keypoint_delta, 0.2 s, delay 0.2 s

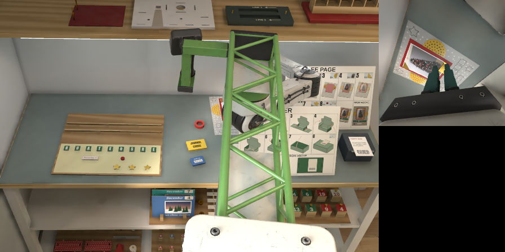R 329 1328 1571, -6 100 -1, 72 4 -70, 16. Base. Camera 2225, 2 69 72, 100 -3 0

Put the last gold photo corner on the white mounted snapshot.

R489520531520498521480500510 B500500500
